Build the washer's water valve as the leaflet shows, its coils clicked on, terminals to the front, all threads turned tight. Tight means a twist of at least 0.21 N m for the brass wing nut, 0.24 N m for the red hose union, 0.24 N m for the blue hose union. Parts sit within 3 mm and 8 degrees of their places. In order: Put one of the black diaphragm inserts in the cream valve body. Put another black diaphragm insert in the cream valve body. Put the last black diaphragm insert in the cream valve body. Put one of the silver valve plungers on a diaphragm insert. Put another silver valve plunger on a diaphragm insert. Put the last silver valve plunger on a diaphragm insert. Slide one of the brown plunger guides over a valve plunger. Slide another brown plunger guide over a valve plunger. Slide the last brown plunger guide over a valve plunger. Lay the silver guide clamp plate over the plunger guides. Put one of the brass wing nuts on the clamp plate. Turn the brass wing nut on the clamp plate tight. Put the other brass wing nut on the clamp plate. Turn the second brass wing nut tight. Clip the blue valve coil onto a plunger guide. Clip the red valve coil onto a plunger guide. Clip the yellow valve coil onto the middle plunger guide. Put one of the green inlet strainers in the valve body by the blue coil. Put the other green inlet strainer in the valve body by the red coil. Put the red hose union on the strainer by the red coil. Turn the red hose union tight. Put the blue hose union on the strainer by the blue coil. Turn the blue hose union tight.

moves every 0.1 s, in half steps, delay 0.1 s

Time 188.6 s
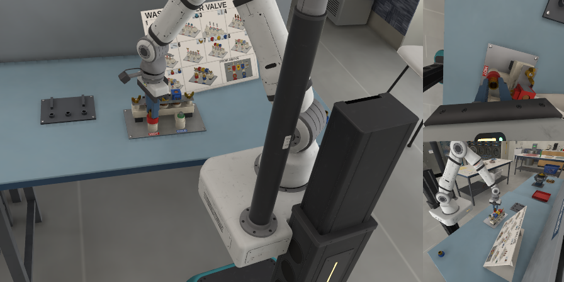C541 R471708518500600500461500592021e520575486

R503500501500610500500
R503500501500610500500
R503498501498610501500
R502498499498610501500
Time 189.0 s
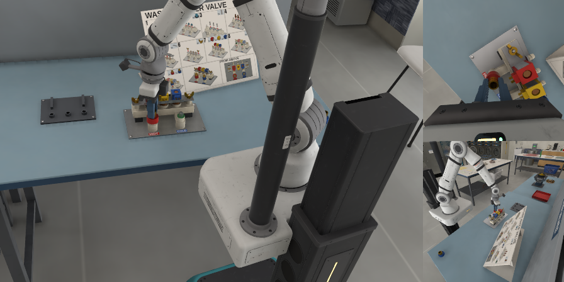C541 R471708519500600500537500593021e519575486

R502498499498610501500
R502498499498610501500
R502498499498610501500
R502498499498610501500
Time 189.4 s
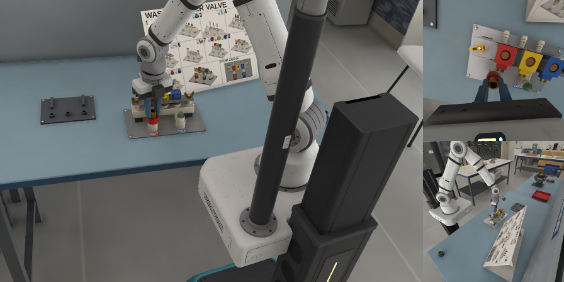C541 R471708519500600501592500539021e519575486

R502498499498608501500
R502498499498608501500
R502498499498610501500
R502498499498610501500
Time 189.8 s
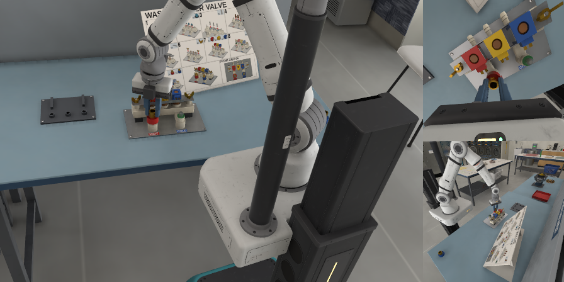C541 R471708519500600500596500473021e519576486

R502498499498610501500
R502498499498610501500
R502498499500610500500
R502498499500610500500
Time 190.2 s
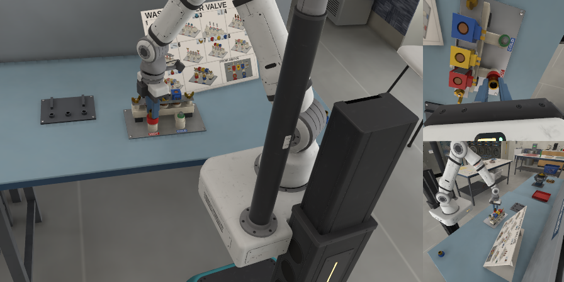C541 R471708519500600500549500413021e519576487

R502498499500610500500
R502498499500602500500
R500498500500566500500
R500498500500526500500
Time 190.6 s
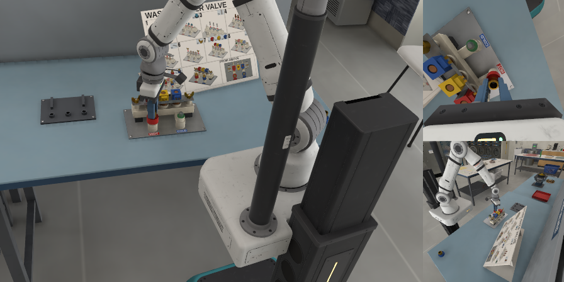C541 R471708518500600500475500403021e519576486

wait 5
R500496500
hold
hold
R500496500500500500510
R500496500500500500506
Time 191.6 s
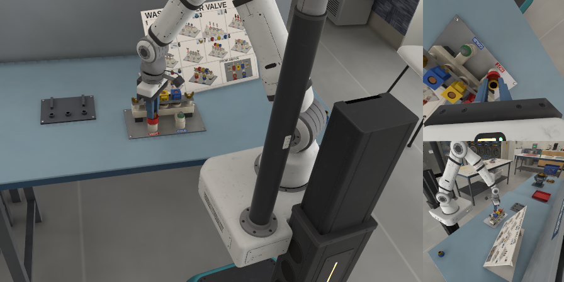C541 R471708518500600500464500407021e519576486

hold
hold
R502502499500478500500
R502502499500438500500
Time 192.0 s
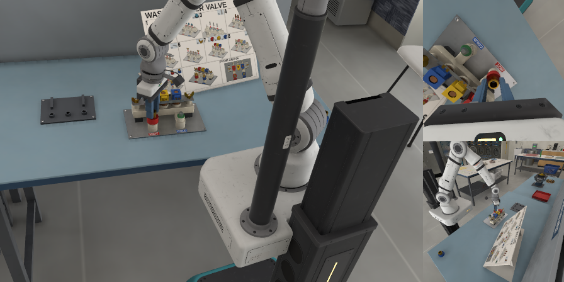C541 R471708519500600500465500406027e520575486

R500500500500408500500
R500500500500396500500
R500500500500396500500
R500500500500396500500
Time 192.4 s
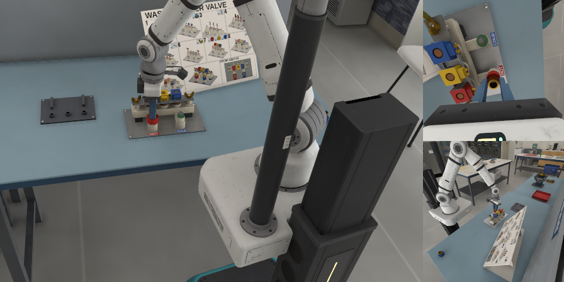C541 R471708518500600500519500402027e519575486

R500500500500396500500
R500500500500394500500
R500498500500394500500
R500498500500396500500
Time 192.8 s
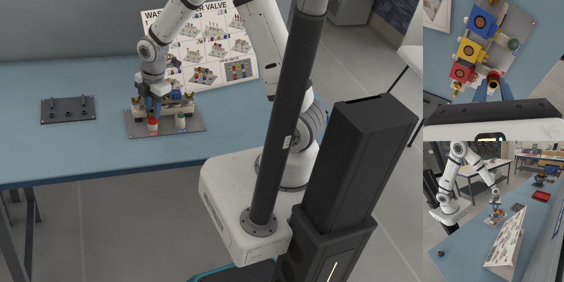C541 R471708518500600500580500441027e519576486

R500500500502396499500
R502500499502396499500
R502500499500396500500
R500500500500396500500
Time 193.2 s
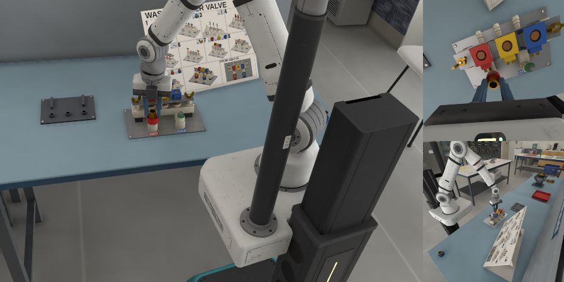C541 R471708518500600500598500520027e519575486

R500500500500394500500
R500500500500394500500
R500498500500418500515
R500498500500458500500
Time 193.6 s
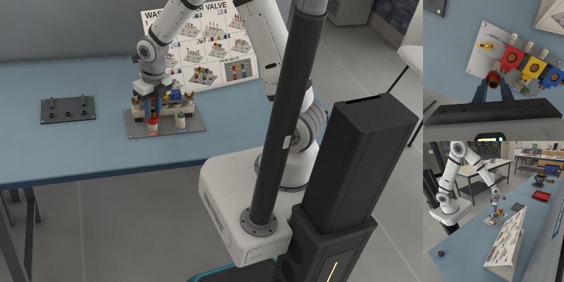C541 R471708518500600500559500581027e519575486

hold
R500500500
hold
hold
R500506500
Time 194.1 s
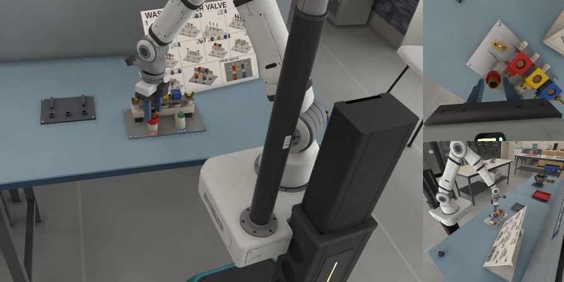C541 R471708518500600500550500587042e519575486

R500516500
R500520500
R500514500
R502506499
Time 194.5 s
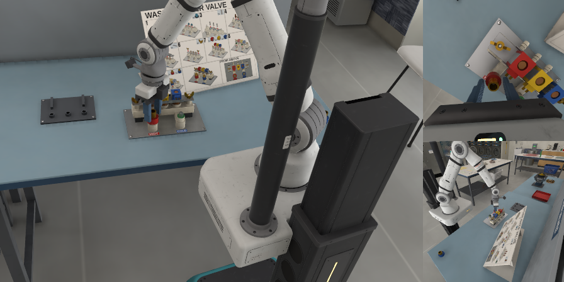C541 R471710518500600500550500587042e518577487

hold
hold
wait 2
R500500500500500500460
R500500500500500500460
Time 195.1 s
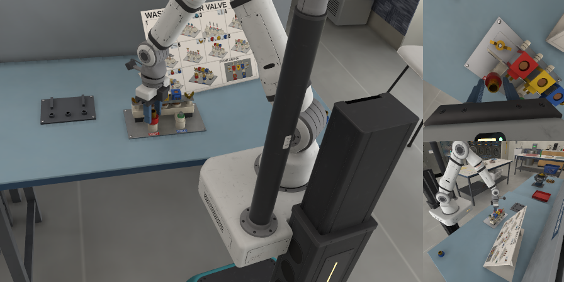C541 R471711518500600500550500587042e517577488

R500500500500500500460
R500500500500506500465
R500500500500544500500
R500500500500588500500
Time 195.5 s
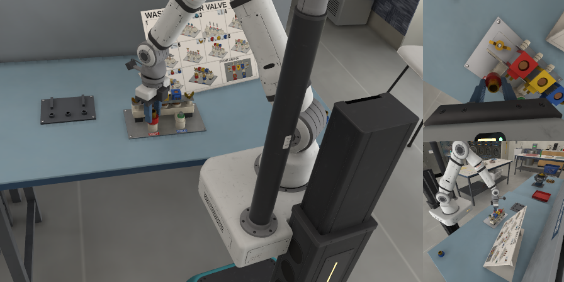C541 R471711518500600500554500584034e517577488

R500500500500610500500
R500500500500614500500
R501500502500616500500
R501500502500616500500
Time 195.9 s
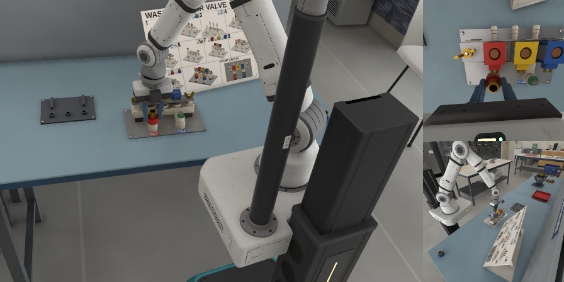C541 R471711518500600500597500523034e517577488

R501500502500616500500
R501500502500608500500
R501500502500570500500
hold
